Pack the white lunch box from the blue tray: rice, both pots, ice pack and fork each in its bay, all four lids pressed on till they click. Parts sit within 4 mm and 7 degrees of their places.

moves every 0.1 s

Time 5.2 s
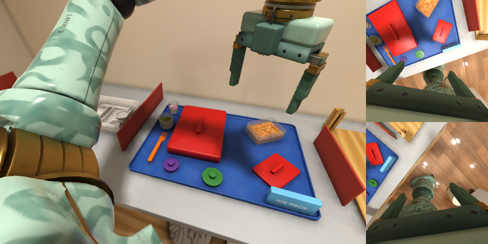C541 R586546247500600500562500422110e609504179 L540546324500600501563501422110e473506345 E552540

L505507506500502500500
L511516514500503500500
L517525522500505500500
L521529526500507500500
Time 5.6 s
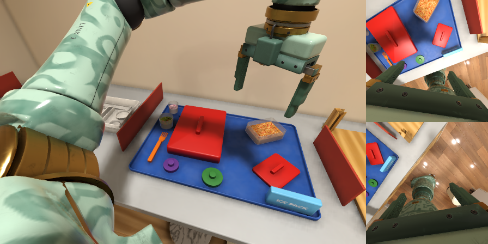C541 R586546247500600500562500422110e609504179 L545554331499600500558501419110e476511347 E552540

L523532528500507499500
L524533529500507499500
L523533529501507499500
L524534530501508499500
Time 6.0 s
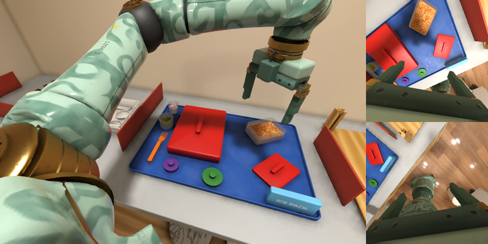C541 R586546247500600500562500422110e609504179 L555568343499600500549501413110e484522350 E552540

L524533529501508499500
L524533530500507499497
L524533530501507499500
L523533529501507499500
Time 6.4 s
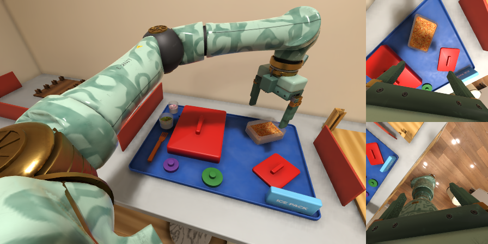C541 R586546247500600500562500422110e609503179 L565582356499600500539500408107e493533349 E552540

L524533528501507499500
L524532528501507499500
L521528525501506498500
L516522521501505498500
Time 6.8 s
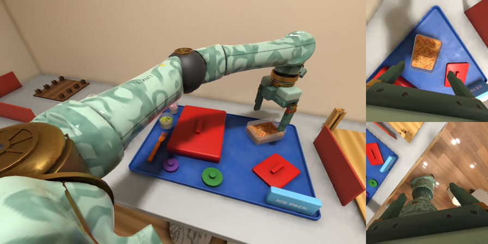C541 R586546247500600500562500422110e609503179 L574595367499600499530499405107e505543344 E552540

L511514515501504499500
L507509509
L504503504
hold
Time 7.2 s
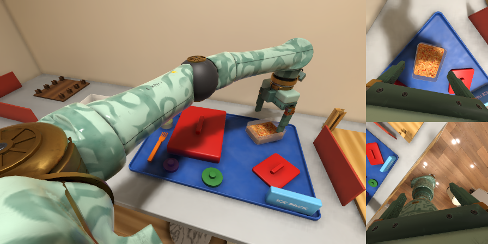C541 R586546247500600500562500422110e609503179 L577599371499600499528499404107e512545340 E552540

hold
hold
hold
hold
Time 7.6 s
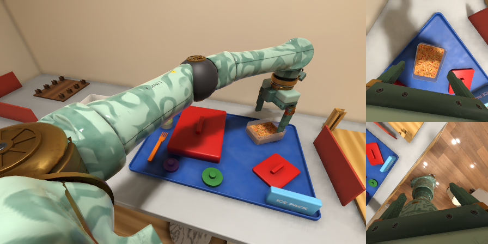C541 R586546247500600500562500422110e609504179 L577599371500600500528500404107e512545340 E552540

hold
L500499499
hold
hold
